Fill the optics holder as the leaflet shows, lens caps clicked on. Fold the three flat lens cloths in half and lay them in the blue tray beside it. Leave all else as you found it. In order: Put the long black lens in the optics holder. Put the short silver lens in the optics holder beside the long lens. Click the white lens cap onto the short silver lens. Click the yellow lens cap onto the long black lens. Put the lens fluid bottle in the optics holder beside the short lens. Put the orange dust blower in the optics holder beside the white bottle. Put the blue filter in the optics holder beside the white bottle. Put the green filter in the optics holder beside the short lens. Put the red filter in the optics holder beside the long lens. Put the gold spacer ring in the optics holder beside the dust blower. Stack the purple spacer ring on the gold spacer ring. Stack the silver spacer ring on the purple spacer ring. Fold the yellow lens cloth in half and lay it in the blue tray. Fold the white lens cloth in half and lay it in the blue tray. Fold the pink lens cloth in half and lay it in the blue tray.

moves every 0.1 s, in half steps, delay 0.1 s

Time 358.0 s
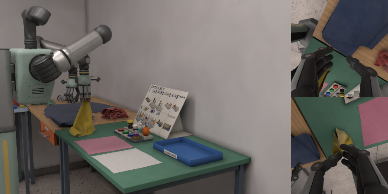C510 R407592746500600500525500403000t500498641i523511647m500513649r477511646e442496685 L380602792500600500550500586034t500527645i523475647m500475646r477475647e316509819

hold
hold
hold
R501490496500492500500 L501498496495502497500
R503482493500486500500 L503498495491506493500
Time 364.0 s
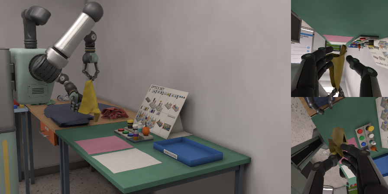C510 R419558733500600500599500517000t500498641i523511647m500513649r477511646e435470658 L397610770545542421587500550034t500527645i523475647m500475646r477475647e294539819

hold
hold
hold
hold
hold
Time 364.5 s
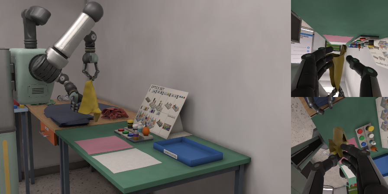C510 R419558733500600500599500517000t500498641i523511647m500513649r477511646e435470658 L397610770545542421587500550034t500527645i523475647m500475646r477475647e294539819

hold
hold
hold
hold
hold
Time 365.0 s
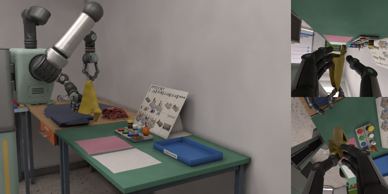C510 R419558733500600500599500517000t500498641i523511647m500513649r477511646e435470658 L397610770545542421587500550034t500527645i523475647m500475646r477475647e294539819

hold
hold
hold
hold
hold
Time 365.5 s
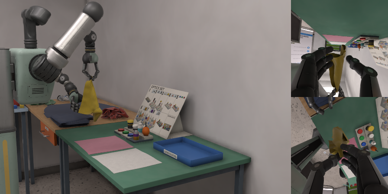C510 R419558733500600500599500517000t500498641i523511647m500513649r477511646e435470658 L397610770545542421587500550034t500527645i523475647m500475646r477475647e294539819

hold
hold
hold
hold
hold
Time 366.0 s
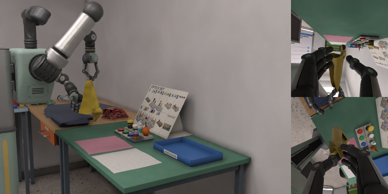C510 R419558733500600500599500517000t500498641i523511647m500513649r477511646e435470658 L397610770545542421587500550034t500527645i523475647m500475646r477475647e294539819

hold
hold
hold
hold
hold
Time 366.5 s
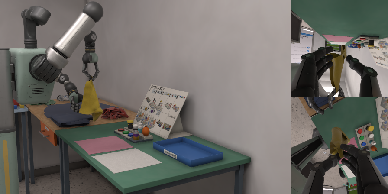C510 R419558733500600500599500517000t500498641i523511647m500513649r477511646e435470658 L397610770545542421587500550034t500527645i523475647m500475646r477475647e294539819

hold
hold
hold
hold
hold
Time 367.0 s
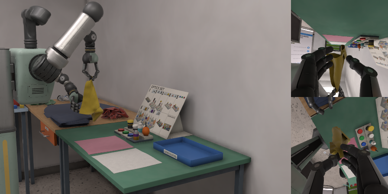C510 R419558733500600500599500517000t500498641i523511647m500513649r477511646e435470658 L397610770545542421587500550034t500527645i523475647m500475646r477475647e294539819

hold
hold
hold
hold
hold
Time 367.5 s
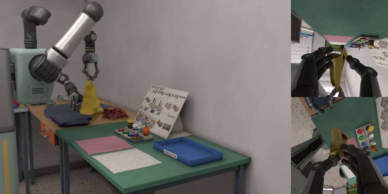C510 R419558733500600500599500517000t500498641i523511647m500513649r477511646e435470658 L397610770545542421587500550034t500527645i523475647m500475646r477475647e294539819

hold
hold
hold
hold
hold
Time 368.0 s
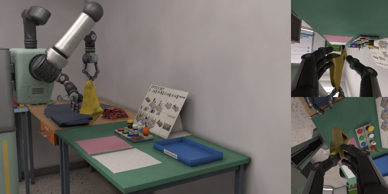C510 R419558733500600500599500517000t500498641i523511647m500513649r477511646e435470658 L397610770545542421587500550034t500527645i523475647m500475646r477475647e294539819

hold
hold
hold
hold
hold
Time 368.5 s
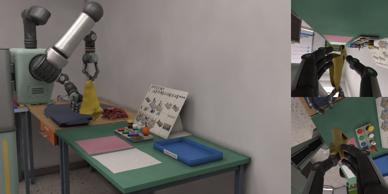C510 R419558733500600500599500517000t500498641i523511647m500513649r477511646e435470658 L397610770545542421587500550034t500527645i523475647m500475646r477475647e294539819

hold
hold
hold
hold
hold
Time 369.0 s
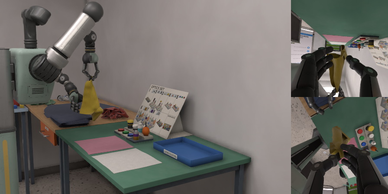C510 R419558733500600500599500517000t500498641i523511647m500513649r477511646e435470658 L397610770545542421587500550034t500527645i523475647m500475646r477475647e294539819

hold
hold
hold
hold
hold
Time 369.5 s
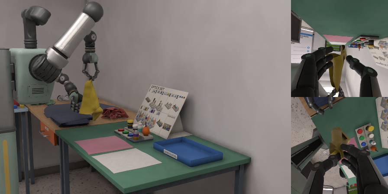C510 R419558733500600500599500517000t500498641i523511647m500513649r477511646e435470658 L397610770545542421587500550034t500527645i523475647m500475646r477475647e294539819

hold
hold
hold
hold
hold
